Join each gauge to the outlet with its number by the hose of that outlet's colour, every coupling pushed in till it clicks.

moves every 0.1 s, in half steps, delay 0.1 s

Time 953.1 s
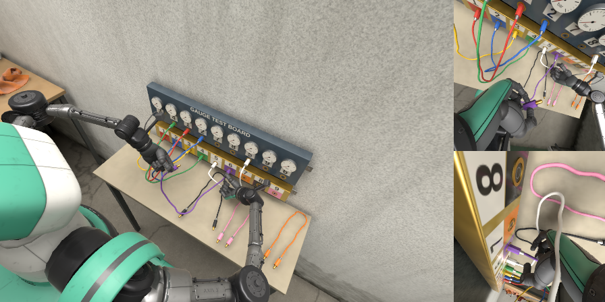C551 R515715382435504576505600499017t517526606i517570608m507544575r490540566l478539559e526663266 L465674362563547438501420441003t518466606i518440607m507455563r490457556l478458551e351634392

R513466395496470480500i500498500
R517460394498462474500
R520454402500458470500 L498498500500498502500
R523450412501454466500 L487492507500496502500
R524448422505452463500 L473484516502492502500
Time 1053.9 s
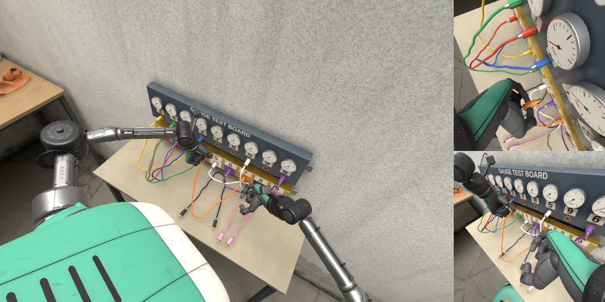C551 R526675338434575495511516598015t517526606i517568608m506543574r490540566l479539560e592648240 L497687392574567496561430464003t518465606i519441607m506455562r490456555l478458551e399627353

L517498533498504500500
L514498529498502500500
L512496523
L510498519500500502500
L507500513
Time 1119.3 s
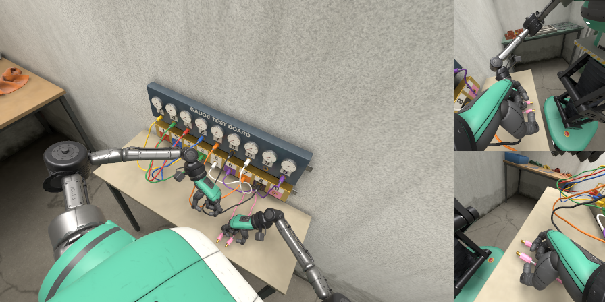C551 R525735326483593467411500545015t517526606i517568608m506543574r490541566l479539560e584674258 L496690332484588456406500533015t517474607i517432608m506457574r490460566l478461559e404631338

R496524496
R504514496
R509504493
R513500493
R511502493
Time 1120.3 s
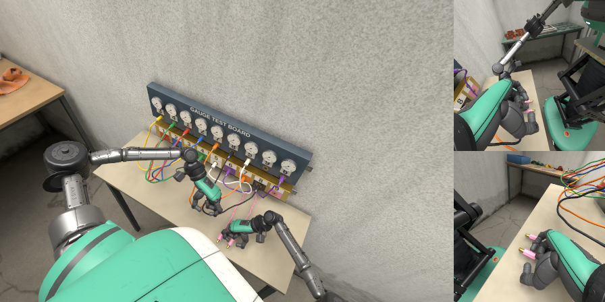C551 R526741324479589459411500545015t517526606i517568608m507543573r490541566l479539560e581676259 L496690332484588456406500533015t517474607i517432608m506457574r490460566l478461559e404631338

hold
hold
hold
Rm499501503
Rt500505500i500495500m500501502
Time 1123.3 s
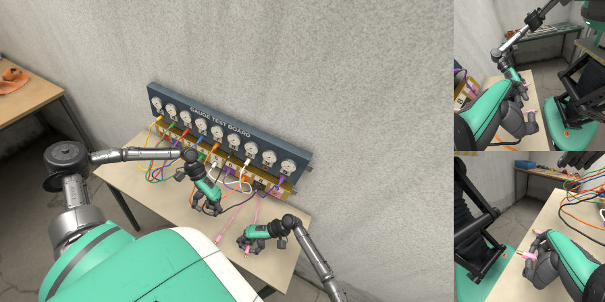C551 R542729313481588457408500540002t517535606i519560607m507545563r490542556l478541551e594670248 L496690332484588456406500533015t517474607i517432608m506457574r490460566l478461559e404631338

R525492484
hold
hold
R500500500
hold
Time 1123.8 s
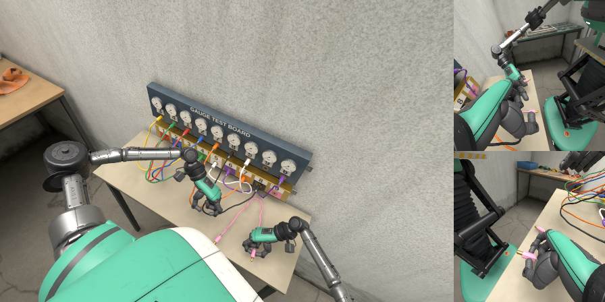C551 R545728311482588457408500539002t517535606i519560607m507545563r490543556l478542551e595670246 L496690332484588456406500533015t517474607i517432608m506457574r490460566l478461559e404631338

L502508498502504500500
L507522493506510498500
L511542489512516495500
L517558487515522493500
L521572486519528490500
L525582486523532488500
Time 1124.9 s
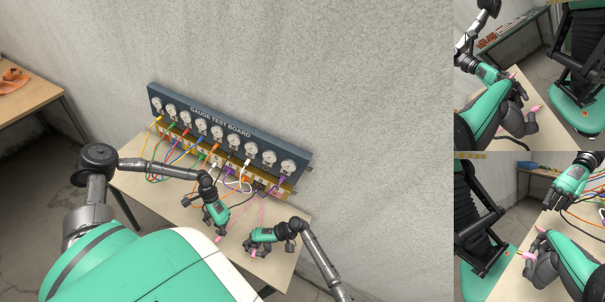C551 R545728311482588457408500539002t517535606i519560607m507545563r490543556l478542551e595669246 L505720328487598486426500567015t517474607i517432608m506457574r490460566l478461559e420641345

L514538503505510494500
L510526505504504496500
L504512504
hold
hold
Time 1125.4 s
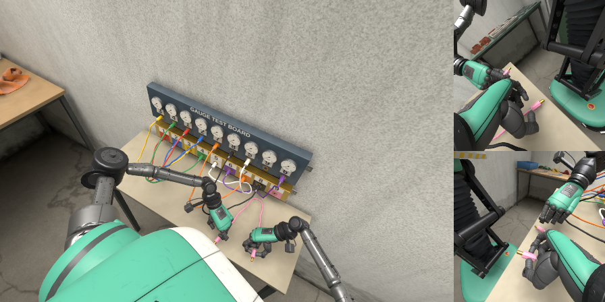C551 R545728310482588457408500539002t517535606i519560607m507545563r490543556l478542551e595670246 L508727329490599490430500572015t517474607i517432608m506457574r490460566l478461559e424644345

hold
hold
L504514496489502513500
L509530493478504524500
L515542491470506531500e587534509
L515544489470506531500e589536503
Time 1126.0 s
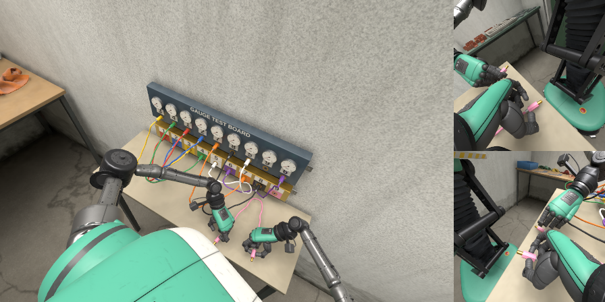C551 R545728310482588457408500539002t517535606i519560607m507545563r490543556l478542551e595670246 L509732328477595478432500573015t517474607i517432608m506457574r490460566l478461559e434648346

L509542489478504524500
L505536494487502515500
L502528498
L500520498
L498510500500500500500
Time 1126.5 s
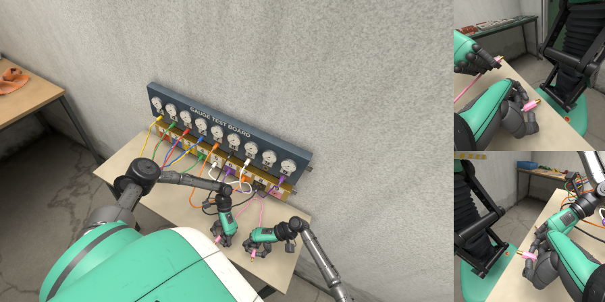C551 R545728310482588457408500539002t517535606i519560607m507545563r490543556l478542551e595670246 L510741326465588469434500575015t517474607i517432608m506457574r490460566l478461559e445655345

Rt503511494
L500502500m500500501
hold
hold
Lt499497500i500502500
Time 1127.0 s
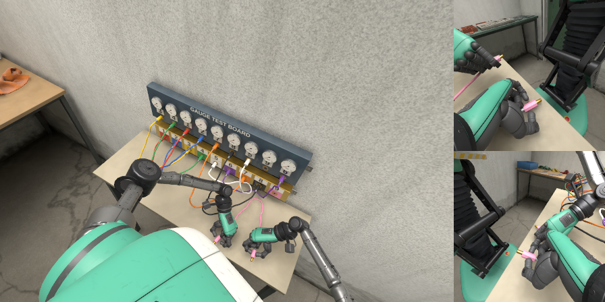C551 R545728310482588457408500539002t518535605i519560607m507545563r490543556l478542551e595670246 L510741326465588469434500575015t518474606i517432607m506457574r490460566l478461559e446655345

Lt500492500i501508500
Lt500489498i501506498
Lt501482491i503516491m500500498r500500497l500500498
Lt503473483i505523483m500500497l501500497
Lt504473482i506524483m500500497r500500497
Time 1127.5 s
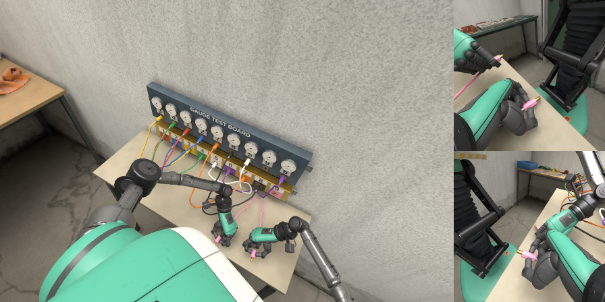C551 R545728311482588457408500539002t518535605i519560607m507545563r490543556l478541551e595670246 L510741326465588469434500575001t518463604i518439605m506456571r490460563l479461557e446655345

Lt503477486i505522486m500500497r500500497l501499497
Lt502483490i504520488m500500497r500500497
Lm500500497r500500497l500500498
Lt502486493i504518490m500500497r500500497l500500498
Lt501490495i502514493m500500497l500500498
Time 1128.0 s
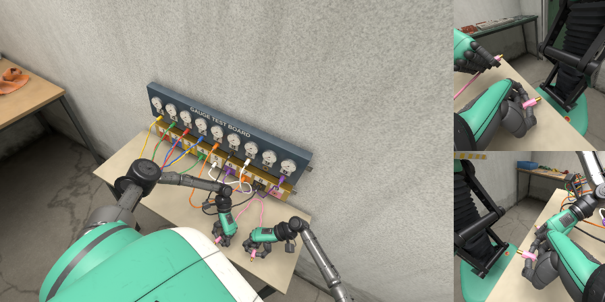C551 R545728310482588457408500539002t518535605i519560607m507545563r490543556l478542551e595670246 L510741326465588469434500575001t518464604i518439606m506456566r490460559l479460553e445655345

Lt501490495i503513493m500500497r500499497l500499498
Lm500500497l500499498
hold
L500498500m500499499r499499499l500499499
L500494500
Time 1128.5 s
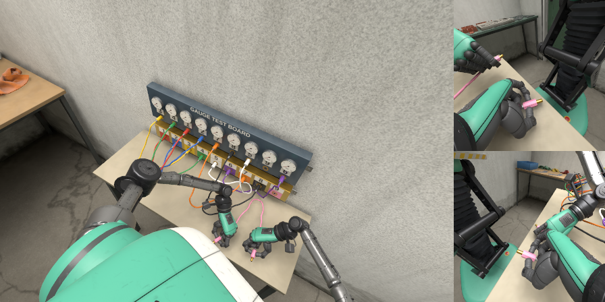C551 R545728311482588457408500539002t518535605i519560607m507545563r490543556l478542551e595670246 L510741326465588469434500575002t517464605i522440607m506456563r490459556l478459551e445655345

L498486498
L493476491500494500500
L488470481500488500500
L483466469500482500500
L479466464500478500500t504490495r500499500e444472503
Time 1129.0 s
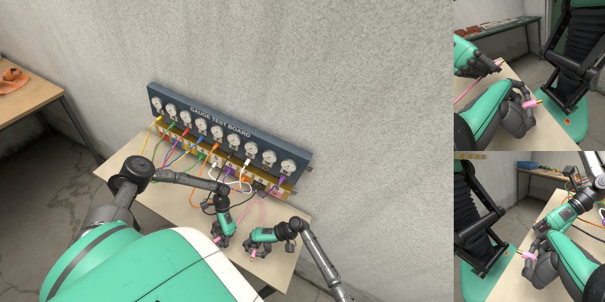C551 R545728311482588457408500539002t519535605i519560607m507545563r490543556l478542551e595670246 L508735323467588466428500570002t517464605i522440607m506455563r490458556l478458551e438652346

L479472466500478500500
L484480471500480500500
L491490483t503486493i499515490
L498496494498496500500t503489495i499512492r500499499
hold
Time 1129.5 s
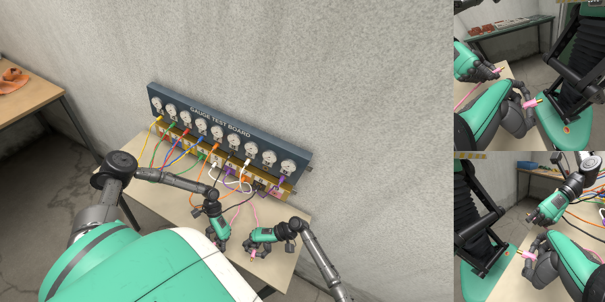C551 R545728310482588457408500539002t519535605i519560607m507545563r490543556l478542551e595670246 L505731316472588462420500560002t518465605i521440607m506455563r490457556l478458551e429648346

hold
hold
hold
hold
Lt503491496i501511494
R500498498 L500496498502498500500i500510494
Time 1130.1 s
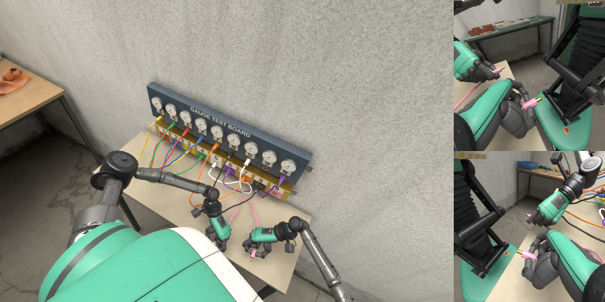C551 R545728310482588457408500539002t519535605i519560607m507545563r490543556l478541551e595670246 L505731317471588462420500560002t519465605i520440606m506455563r490457556l478458551e429648346

R501486486500506500500 L494484497502494500500t502492496
R500470472500516498500 L488468495502486500500t501492497i501509495
R501454460498528496500e541472434 L483452493502478504500
R502442456498538494500e544460422 L482440495505474508500i502508496
R503434460495546492500 L482434499505470512500t501488495i502511494
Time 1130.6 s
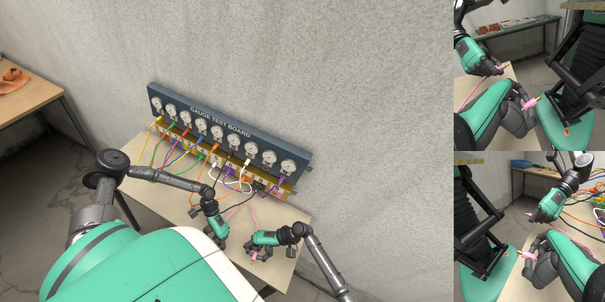C551 R545721305478588459414502551002t519535605i519560607m507545563r490543556l478542551e602665234 L502724316474588461413497550003t520466605i518440606m506455563r490457556l478458551e420642344

R503430466493552489500t501513493i502488494 L484432503505466516500t502485494i503514493
R504432476489556487500t501516491i502486492 L485434507504462520500t502483492i503516491e461452487
R505432484485558487500t502518489i503483490 L485436511504462522500t502481490i504518489
R503436492481558488500t503520487i502481488 L487438515502462524500t502479488i504520487
R504438496479560488500t504522485i502479486 L489438517500462526500t502483491i503517489m500499499
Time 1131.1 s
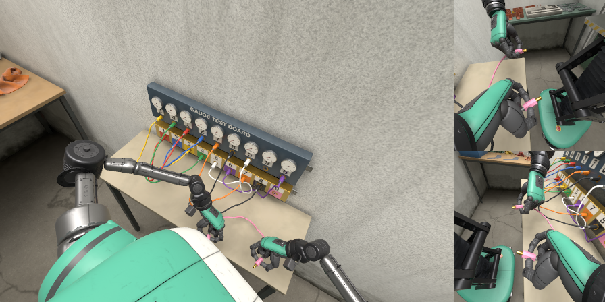C551 R545702298468588464453518586002t517536605i519560607m507545563r490543556l478542551e609653218 L498705317473586456404479517002t519464606i519440607m506455563r490457556l478458551e409631341

R502442502477560488500t504523484i504479486 L490440519498460528500t502488494i502513492m500499498r500499499l500499499
R502446504475562490500 L490444519498458528500t502491496i501511494m500500499
R501450510473562492500t504520488i503482489r500501499 L492448521496456526500
R499454512472562496500t503515491i502485492m500501498r500501498l500501499 L492450523492456527500m500500501r500501500l500501501
R497458516472562498500t503511494i502489495e503486534 L492454527490456527500e494476495
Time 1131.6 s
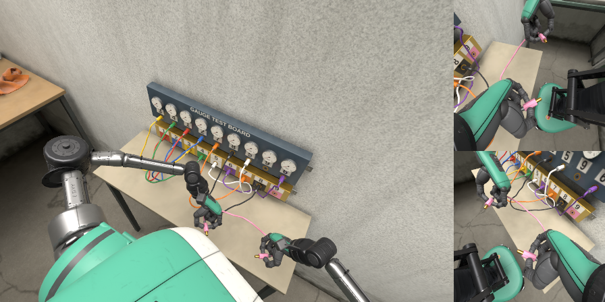C551 R545689299455583466505540592002t518536606i521560607m507545562r490543555l478542551e610647220 L495691322472577443412456483003t519465606i518440607m506455562r490456555l478458550e405625338

R496460520472564500500t502510494i499490495m500500499r500501499e501486540 L492456531488454525500e496478494
R496464524470564504500m500500501 L493458533486454523500e498480494
R494466525471562508500 L493460533484454521500e496486494
R492468527473562512500t503511494m500500501r500500501l500499501 L493464535482452522500e494490495
R492470527475562514500 L493466537482452520500
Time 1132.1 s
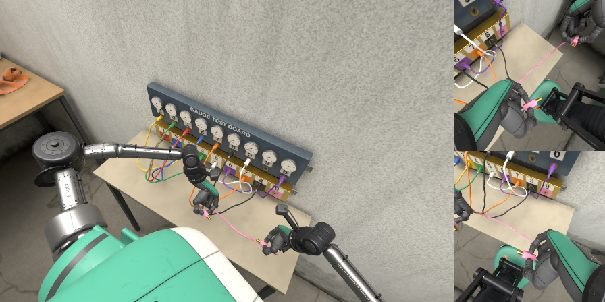C551 R543679305434572478546562564002t517535605i519560608m507546562r490544555l478542550e610645230 L494680329485564425436436458003t519466606i518440607m506454562r490457555l477458551e403621336

R492474529477562518500 L495468537481454516500
R492476529479560518500 L495472537481456512500
R492480529482554520500 L497478534483460509500
R492482525485546517500 L496482530485466507500
R494486521491538515500 L498484524488474505500
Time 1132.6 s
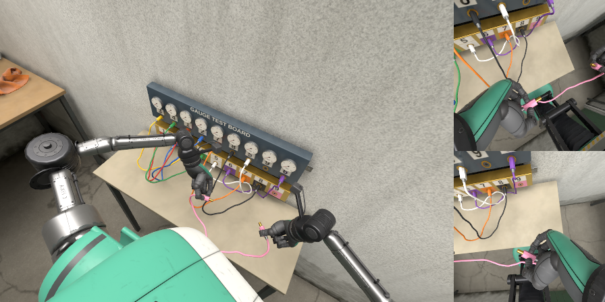C551 R541673313419559502557577528002t518535605i519560608m507545562r490544556l478542551e609645235 L494673337507552415459423450003t519466606i518441607m506454562r490457555l477458551e401621335

R495490514495528512500 L497488518490480505500
R497494506497516508500 L499492510494488502500
R500498502
hold
hold
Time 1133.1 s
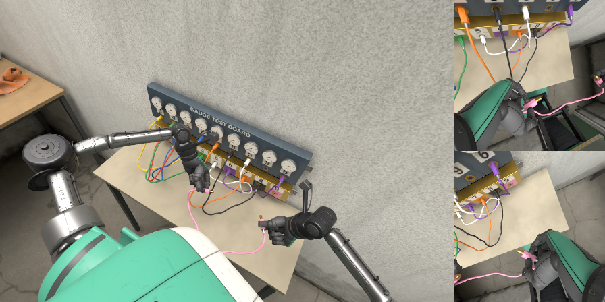C551 R540671316416553514555582515002t518535605i519560608m507545562r490544556l478542551e609646235 L494671341517547413467420450003t519466606i518441607m506454562r490457555l477458551e400621334

hold
hold
B500499500
B500492500
B500480500
B500466500
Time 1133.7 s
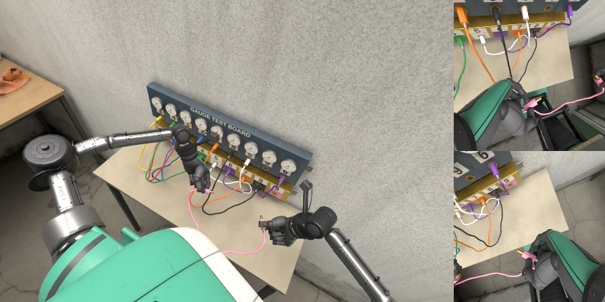C551 R543671314417554513555582515002t518535605i519560608m507545562r490544556l478542551e612646233 L497671339517546413467420451003t519466606i518441607m506454562r490457555l477458551e403621333

B500455500
B500451500
B500453500
B500461499
B500472500
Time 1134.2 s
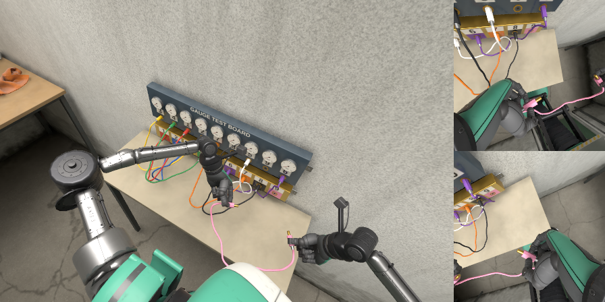C551 R564671302416553514554582516002t518535605i519560608m507545562r490544556l478542551e632646222 L518671327516547413467420450003t519466606i518441607m506454562r490457555l477458551e423621321

B500487500
hold
Rt502510495
hold
hold
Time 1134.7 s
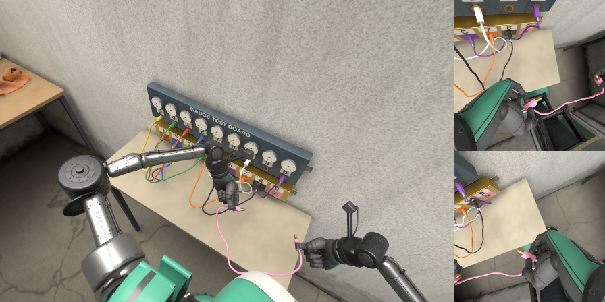C551 R565671302417553514555582515002t519535605i519560608m507545562r490544556l478542551e634646220 L519671326516547413467420451003t519466606i518441607m506454562r490457555l477458551e426621320

hold
hold
hold
hold
R503512508498506504500 L491500507500490500500
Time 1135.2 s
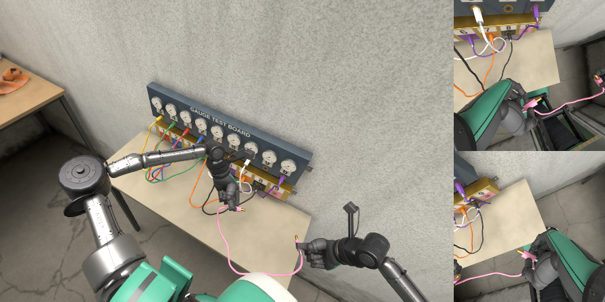C551 R565671301416553514555582516002t519535605i519560608m507545562r490544556l478542551e634646220 L520671326516547413467420450003t519466606i518440607m506454562r490457555l477458551e426621320

R511526513497514510500 L483502511500478500500
R514542521495522516500 L470504521500466500500
R512554529496530520500 L460504527500458500500
R507566542498536526500 L454506532500454500500
R502574552498540530500t501513494i502487492l501500500 L453508534500454500500
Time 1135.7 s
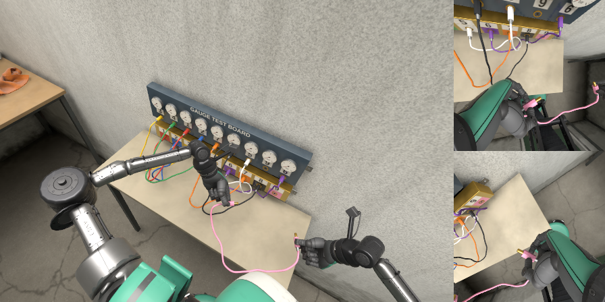C551 R568684310414538533541591501002t519535605i518560608m507545562r490544556l478542551e633652217 L512672333544547424486419442003t519466606i518440607m506454562r490457555l477458551e415626311

R489578561500542530500t502515493i503485491 L458506530500458500500
R478580568502544530500t502518491i504483489 L466504525500464500500
R468576575504542530500t503520489i505481488 L475504518500472500500
R462572579506538528500t503522487i505479486e463556535 L483502513500480500500
R459568584508534523500t503522486i505478485e455554544 L491500507500490500500
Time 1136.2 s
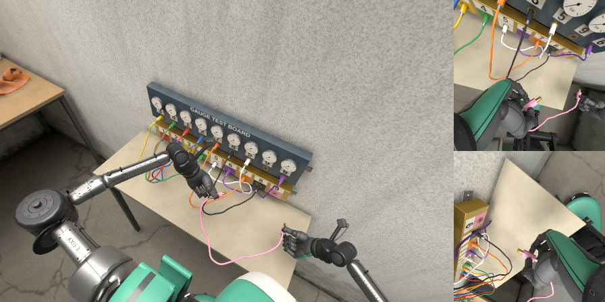C551 R562703330424515563515599495001t519536605i518560607m507545562r490544556l478542551e626666221 L506674339563546438501419441003t519466606i518440607m506454562r490457555l477458551e408632301

R461564584508532519500e450552546
R469554581507526515500e448546548
R478548576505520512500e450536548
R490538569505514508500e454524546
R497530560502510506500e461514541
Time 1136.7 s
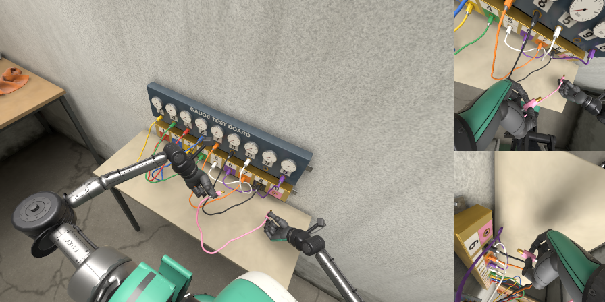C551 R557715350435503576503600499001t519536605i518560607m507545562r490544556l478542551e614676233 L506673339563546438501419441003t519466606i518440607m506454562r490457555l477458551e407632301

R504520550
R505516538
R506506522
Rt502519489i504481488
Rt501514492i503485491m500500499r499500499l500501499
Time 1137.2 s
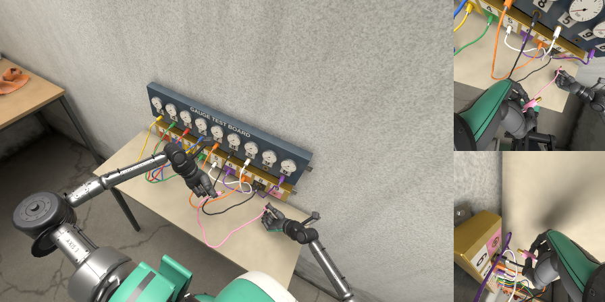C551 R558718357436502577502600498001t519536605i518560607m507545562r490544556l478542551e609677239 L506674339563546438501419441003t519466606i518441607m506454562r490457555l477458551e407632301

Rt501510495i502489493 L500500498500498500500
Rt501509496i502489494 L500500500
Rm500500501
hold
hold
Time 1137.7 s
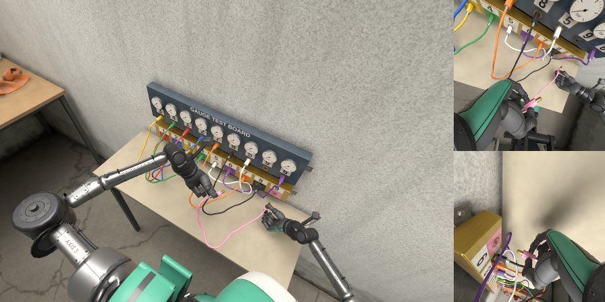C551 R558718356436502577502600498002t518535606i519560608m507545562r489544555l478543550e609677239 L506674339564546438501419441003t519466606i518441607m506454562r490457555l477458551e407632301

hold
hold
hold
hold
R511498517502496500500t501510495r500500501l501499501
R523498532502492500500
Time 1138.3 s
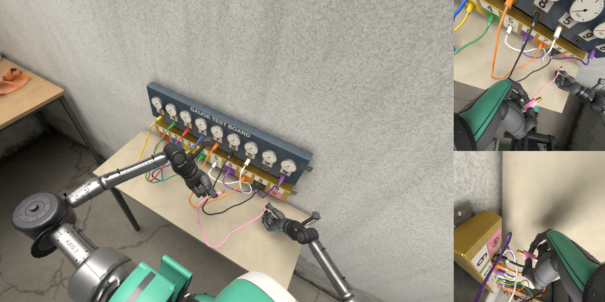C551 R558718357436502577502600498002t518535606i519560608m507546562r489544555l478543550e609677240 L506674339564546438501419441003t519466606i518441607m506454562r490457555l477458551e407632301

R527498538502490500500
R523498534500490500500
R518498529
R514498521
R509498513
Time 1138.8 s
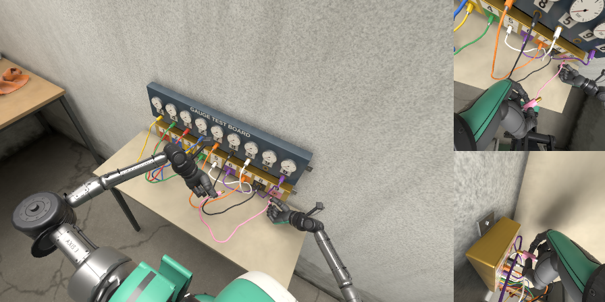C551 R564718365431502572502600500002t518535606i519560608m507546562r490544556l478542551e604675247 L506674339564546438501419441003t519466606i518441607m506454562r490457555l477458551e407632301

R507498509
R505500508
R502500506
R502498506
R502500504
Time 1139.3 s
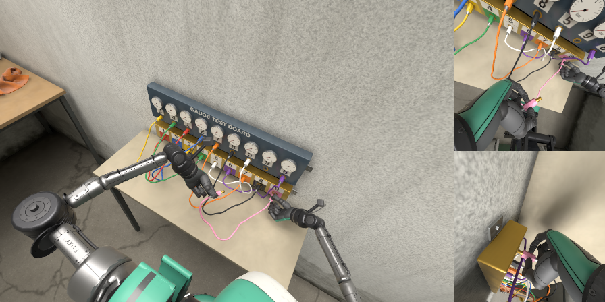C551 R566718367431502572502600499002t518535606i519560608m507546562r490544556l478542551e603675249 L506674339564546438501419441003t519466606i518441607m506454562r490457555l477458551e407632301

R502498504
Rt502511494i501488493
Rt503514492i502486491
Rt503516491i503484490
Rt503519489i504482488
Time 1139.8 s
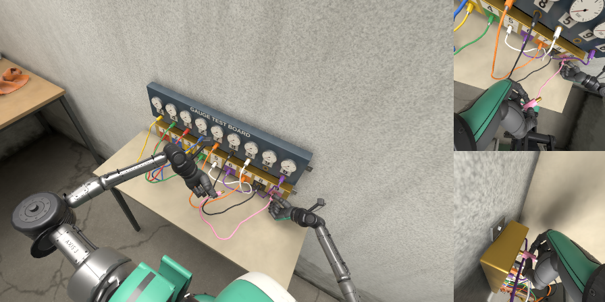C551 R566717368431502572502600500002t518536605i518560607m507546562r490544556l478542551e602675250 L506674339564546439501419441003t519466606i518441607m506454562r490457555l477458551e407632301

Rt503521488i504480487
Rt504523486i505478485
hold
Ri505478484
hold
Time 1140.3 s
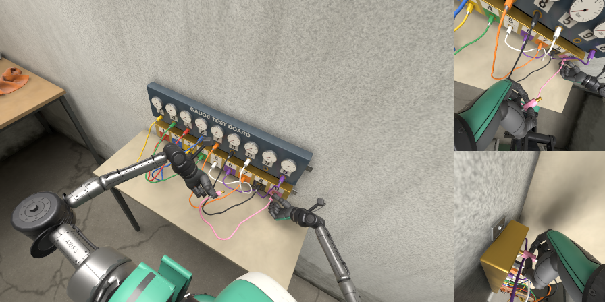C551 R566717368431502572502600500002t518536605i518560607m507546562r490544556l478542551e602675250 L506674339564546439501419441003t519466606i518441607m506454562r490457555l477458551e407632301

hold
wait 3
R502502502 Lt500490496l501500500
R504502504
hold
R504500506
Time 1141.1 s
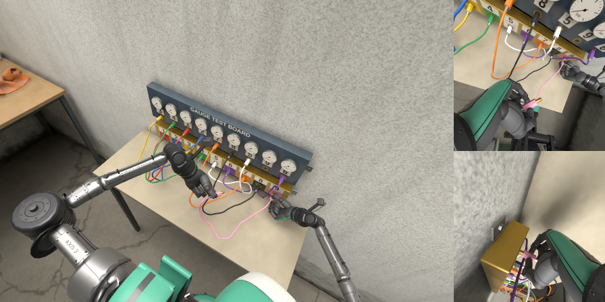C551 R566717368431502572502600500002t518536606i518560607m507546562r490544556l478542551e602675250 L506674339564546439501419441003t517466606i518441607m506454562r490457555l478458550e407632301

hold
hold
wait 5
R507500507
R509500511t505528479i507473478
R511498513t505530477i507472476
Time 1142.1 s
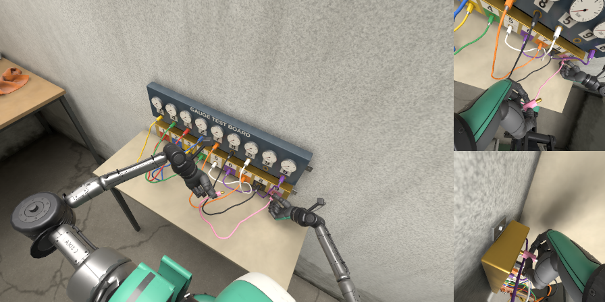C551 R566718368431502572502600500002t518536605i518560607m507546562r490544556l478542551e601674251 L506674339564546439501419441003t517466606i518441607m506454562r490457555l478458550e407632301

R509496513i508471475 Lt503490495
R513496515t506530477
R514494519
R516494521
R518494523
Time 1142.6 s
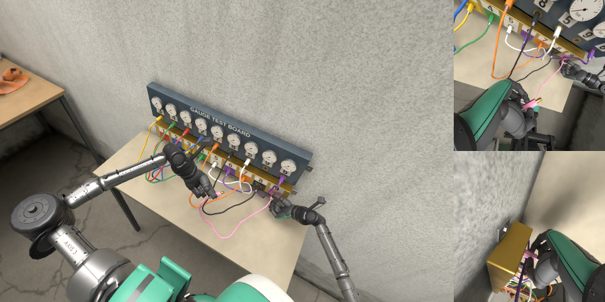C551 R567717369431502572502600499000t515539604i518562607m507546562r490544556l478542551e600673252 L505673338564546439501420441003t518466606i518441607m506454562r490457555l478458550e407632301

R520492524
R520492526
hold
hold
R513494515
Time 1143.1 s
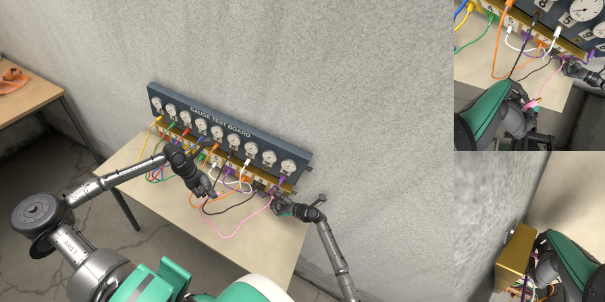C551 R568716371431502572501600499000t514540604i518564607m507546562r490544556l478542551e599672254 L505673338564546439501420441003t518466606i518441607m506454562r490457555l478458550e407632301

hold
hold
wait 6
R509498509t508524481i507470480 L513500507500490504500
R506500505t504512493i503484493 L525498512502480506500
R504502500t499500500i500499500 L544496516503470510500
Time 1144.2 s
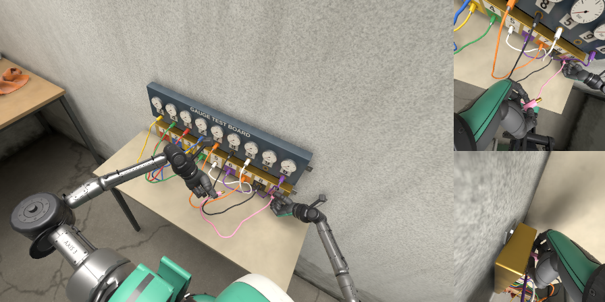C551 R568717371431502572502600499000t514539604i518563607m507546562r490544556l478542551e600673253 L509673340568549445509420440003t518466606i518441607m506454562r490457555l478458550e408631302

R500502496t500499500i500501500 L560494519503462512500
R498502496t500499499i500502499 L576490522503452514500
Rt500499499i500501499 L586488525503446516500e562452565
Rt500497501i500503500 L593492528503444516500t502488494e582438575
R500500494500498500500t501490502i499505501m500499505r500498503l500499504 L591502533501444516500t503485493i503513492r500500501e598436574
